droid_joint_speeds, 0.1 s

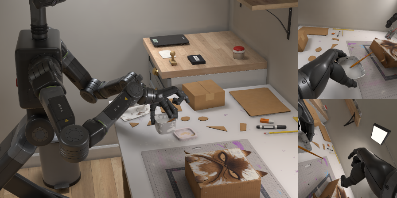R joints 30 65 -29 127 23 -46 22, 520 -278 224, 65 -16 -74, 69 54 49, 42, tips 15 9 118, 15 88 121, 7 43 75, -10 40 66, -22 39 60. L joints 35 5 -49 103 10 -66 80, 485 -126 107, 9 -69 -72, -99 -12 0, 83, tips 15 6 124, 21 -92 125, 4 -91 125, -13 -88 122, -27 -87 109. Torso joints 269. Camera 135 -1886 1031, 15 90 -42, 98 -18 -3

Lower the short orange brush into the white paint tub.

[-0.05, 0.13, 0.06, -0.01, 0.09, 0.10, 0.02, 0.35, 0.010, -0.045, -0.004, 0.003, 0.046, -0.005, 0.000, 0.000, 0.000, 0.000, 0.000, 0.000, 0.000, 0.000, 0.000, -0.31, 0.04, -0.12, 0.11, -0.27, 0.08, 0.09, 0.29, 0.000, 0.000, 0.000, 0.000, 0.000, 0.000, 0.000, 0.000, 0.000, 0.000, 0.000, 0.000, 0.000, 0.000, 0.000, 0.000]
